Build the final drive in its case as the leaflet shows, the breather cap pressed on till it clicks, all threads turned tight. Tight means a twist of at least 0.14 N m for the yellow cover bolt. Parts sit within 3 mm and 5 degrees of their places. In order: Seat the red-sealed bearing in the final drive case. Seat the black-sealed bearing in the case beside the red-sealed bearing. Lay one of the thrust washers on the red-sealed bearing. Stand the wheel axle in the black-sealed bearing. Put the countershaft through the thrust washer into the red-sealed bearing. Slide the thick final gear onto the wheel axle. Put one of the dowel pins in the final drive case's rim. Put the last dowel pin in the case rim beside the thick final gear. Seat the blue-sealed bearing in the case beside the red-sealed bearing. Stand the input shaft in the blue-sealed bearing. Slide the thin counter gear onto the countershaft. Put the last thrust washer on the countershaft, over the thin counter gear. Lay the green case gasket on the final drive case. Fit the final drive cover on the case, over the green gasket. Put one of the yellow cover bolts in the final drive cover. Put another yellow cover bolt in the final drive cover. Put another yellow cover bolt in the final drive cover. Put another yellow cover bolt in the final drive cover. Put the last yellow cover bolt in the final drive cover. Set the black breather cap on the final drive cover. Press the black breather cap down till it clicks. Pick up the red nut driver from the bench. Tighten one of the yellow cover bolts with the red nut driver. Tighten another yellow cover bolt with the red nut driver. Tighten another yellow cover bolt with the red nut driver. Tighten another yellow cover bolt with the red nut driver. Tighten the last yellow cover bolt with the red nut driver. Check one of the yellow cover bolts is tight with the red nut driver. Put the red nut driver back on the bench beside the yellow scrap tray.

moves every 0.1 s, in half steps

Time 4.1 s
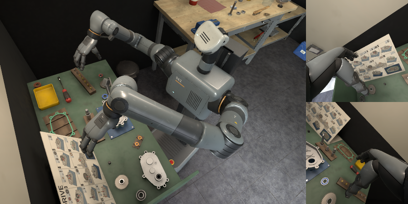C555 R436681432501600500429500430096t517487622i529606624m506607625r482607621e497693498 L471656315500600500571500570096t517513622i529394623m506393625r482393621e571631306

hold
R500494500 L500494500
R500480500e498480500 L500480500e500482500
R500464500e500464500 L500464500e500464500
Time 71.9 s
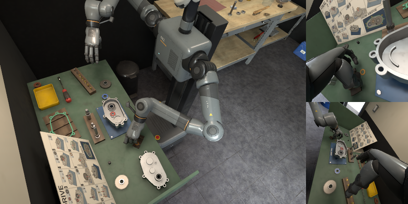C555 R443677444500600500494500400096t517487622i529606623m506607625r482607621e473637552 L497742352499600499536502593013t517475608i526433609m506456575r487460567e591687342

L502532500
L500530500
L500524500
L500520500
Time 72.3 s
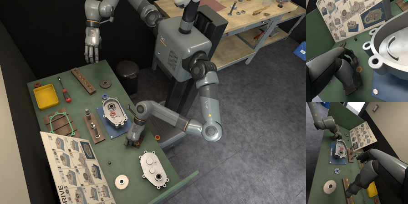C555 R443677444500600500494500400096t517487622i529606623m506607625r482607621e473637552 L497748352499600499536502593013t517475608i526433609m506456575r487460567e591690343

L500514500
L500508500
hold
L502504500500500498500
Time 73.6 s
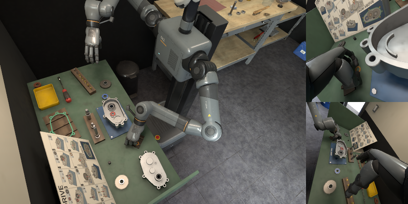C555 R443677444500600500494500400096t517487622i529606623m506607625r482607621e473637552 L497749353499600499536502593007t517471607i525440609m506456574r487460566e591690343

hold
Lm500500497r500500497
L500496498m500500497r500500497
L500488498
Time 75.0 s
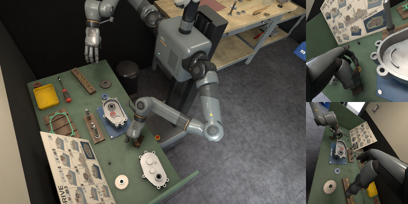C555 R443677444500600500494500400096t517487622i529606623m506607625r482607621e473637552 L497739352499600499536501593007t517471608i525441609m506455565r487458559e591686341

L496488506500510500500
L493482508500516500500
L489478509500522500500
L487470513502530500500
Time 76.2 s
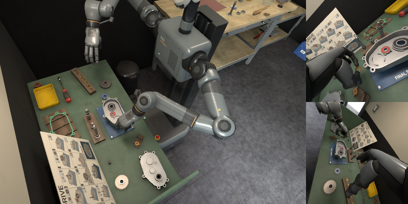C555 R443677444500600500494500400096t517487622i529606623m506607625r482607621e473637552 L488721362499600501587500550007t517471608i525441609m506455565r487458559e594671337

L470470532502538502500
L465480533502536500500
L465494533502536500500
L463506539502538502500
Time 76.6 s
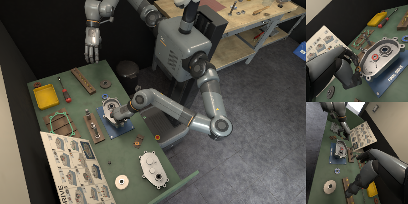C555 R443677444500600500494500400096t517487622i529606623m506607625r482607621e473637552 L481717369499600502597501523007t517471608i525441609m506455565r487458559e589670336

L461514543500538502500
L465514535500536502500
L474512528502536502500
L476512524502536502500
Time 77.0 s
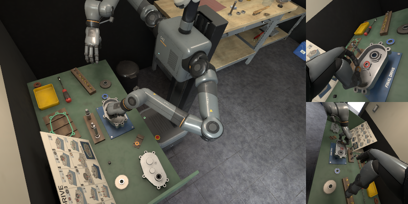C555 R443677444500600500494500400096t517487622i529606623m506607625r482607621e473637552 L474720377498600503600502495007t517471608i525441609m506455565r487458559e581674336

L478512522502534502500
L480512521502530502500e474496500
L483510517500524502500
L487508513500518502500
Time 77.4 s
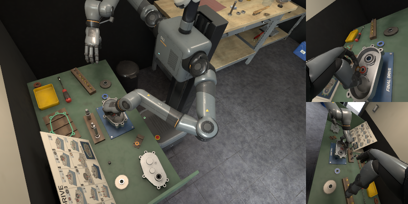C555 R443677444500600500494500400096t517487622i529606623m506607625r482607621e473637552 L469723381498600504596503472007t517471608i525441609m506455565r487458559e576674336

L491506509502512502500
L496502506
hold
hold
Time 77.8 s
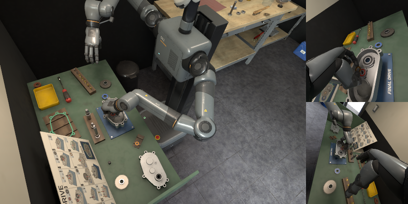C555 R443677444500600500494500400096t517487622i529606623m506607625r482607621e473637552 L468723382497600505594504467007t517471608i525441609m506455565r487458559e574675337

L500510500500500498500
L500520500
L500524500502500496500t502495498i500504499r500500499
L500522500
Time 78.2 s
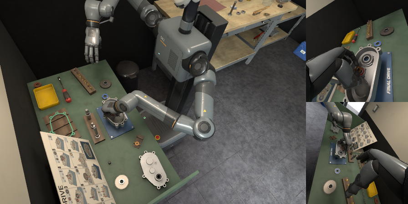C555 R443677444500600500494500400096t517487622i529606623m506607625r482607621e473637552 L468727382499600505594503467007t517471608i525441609m506455565r487458558e574676337

L502518500
L502512500t501496498i500503498
L500506500t500499499i500501499
Lt500501500i500500499
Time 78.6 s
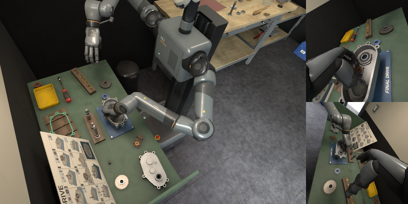C555 R443677444500600500494500400096t517487622i529606623m506607625r482607621e473637552 L468730383500600506594502467006t518471607i525440610m506455565r487458558e574677337

Lt500502500i500499500
Lt500503500i500498500
Lt500504500i501493500m500501502r500501502
Lt500506501i501491500m500501505r500501505
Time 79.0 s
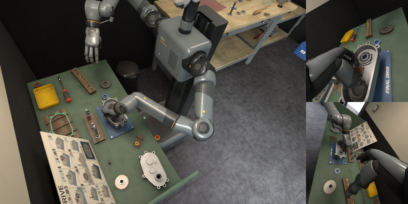C555 R443677444500600500494500400096t517487622i529606623m506607625r482607621e473637552 L468730382500600506594502467011t517474607i525438610m506455565r487458558e574677337

Lt500503500m500500506r500501505
Lm500500506r500501506
Lm500500505
L500498500r500500503
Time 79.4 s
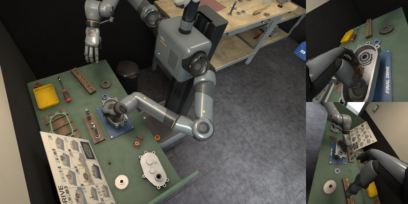C555 R443677444500600500494500400096t517487622i529606623m506607625r482607621e473637552 L468730382500600506594502467017t517477608i526431610m506456572r487460565e574677337

L500492500i500500499m500500502r500500502
L500484500
L500478500m500500501
L502472500
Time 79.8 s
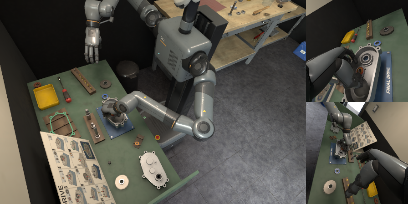C555 R443677444500600500494500400096t517487622i529606623m506607625r482607621e473637552 L468727382499600505594502467017t517477607i526431609m506456574r487460567e574676337

L502460500
L500450500
L500452500
L500458500
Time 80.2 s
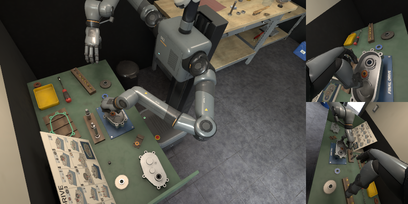C555 R443677444500600500494500400096t517487622i529606623m506607625r482607621e473637552 L468717382499600505594502467017t517477607i526431609m506456575r487460567e574672336

L500476500
L500492500
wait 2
Lt500500501i500499502
Lt499506508i500492510
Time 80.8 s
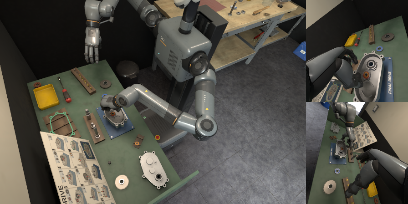C555 R443677444500600500494500400096t517487622i529606623m506607625r482607621e473637552 L468714382500600505594502467017t517477608i526430610m506456575r487460567e573670336

Lt499518515i501478516
Lt500526514i502471513
Lt500529506i502477505
hold
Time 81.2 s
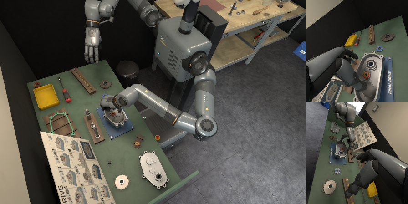C555 R443677444500600500494500400096t517487622i529606623m506607625r482607621e473637552 L468714382500600505594502467061t517505623i528400625m506456575r487460567e573670336

Li501494499
Lt500504500
Lt500502500
Li500499500
hold
L498498500t500491502i499507501
